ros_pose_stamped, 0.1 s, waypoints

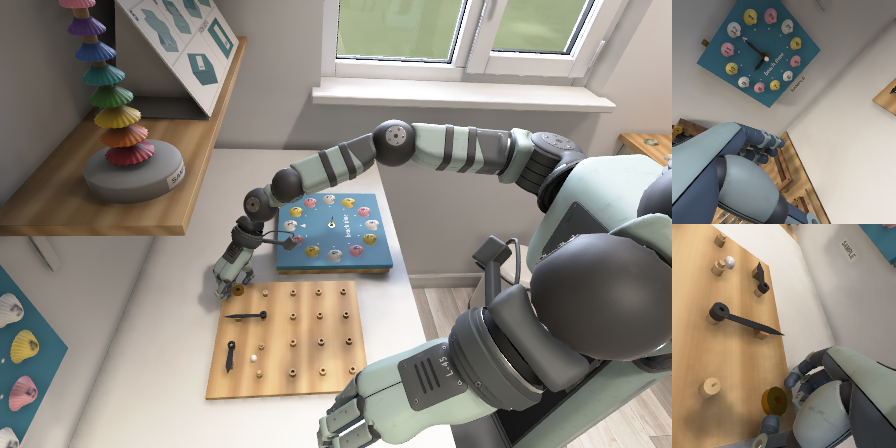R 689 -218 12, 1 1 -100, 77 64 1, 20, tips 14 17 90, 14 63 92, 5 36 62, -8 34 55. L 527 194 334, 0 0 -100, -100 0 0, 81, tips 13 10 103, 18 -89 104, 3 -89 105, -11 -90 102. Base. Camera 615 303 672, -19 -72 -67, -98 19 7
right_pose: {position: {x: 0.6887, y: -0.2181, z: 0.0122}, orientation: {x: 0.422, y: 0.906, z: 0.004, w: 0.001}}
right_gripper: {position: 0.0203}
right_thumb: {thumb_x: 0.0138, thumb_y: 0.0165, thumb_z: 0.0904}
right_index: {index_x: 0.0140, index_y: 0.0626, index_z: 0.0916}
right_middle: {middle_x: 0.0055, middle_y: 0.0362, middle_z: 0.0622}
right_ring: {ring_x: -0.0082, ring_y: 0.0338, ring_z: 0.0553}
left_pose: {position: {x: 0.5274, y: 0.1943, z: 0.3341}, orientation: {x: 0.707, y: -0.707, z: -0.001, w: 0.001}}
left_gripper: {position: 0.0806}
left_thumb: {thumb_x: 0.0126, thumb_y: 0.0103, thumb_z: 0.1033}
left_index: {index_x: 0.0177, index_y: -0.0890, index_z: 0.1043}
left_middle: {middle_x: 0.0034, middle_y: -0.0895, middle_z: 0.1053}
left_ring: {ring_x: -0.0106, ring_y: -0.0901, ring_z: 0.1021}
base: {forward: 0.0000, left: 0.0000, turn_left: 0.000}

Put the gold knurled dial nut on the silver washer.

right_pose: {position: {x: 0.6884, y: -0.2183, z: 0.0088}, orientation: {x: 0.423, y: 0.906, z: 0.003, w: -0.002}}
right_thumb: {thumb_x: 0.0139, thumb_y: 0.0173, thumb_z: 0.0904}
right_index: {index_x: 0.0140, index_y: 0.0617, index_z: 0.0915}
right_middle: {middle_x: 0.0055, middle_y: 0.0363, middle_z: 0.0623}
right_ring: {ring_x: -0.0082, ring_y: 0.0341, ring_z: 0.0539}
left_pose: {position: {x: 0.5275, y: 0.1948, z: 0.3340}, orientation: {x: 0.707, y: -0.707, z: 0.000, w: 0.000}}
base: {forward: 0.0000, left: 0.0002, turn_left: 0.000}
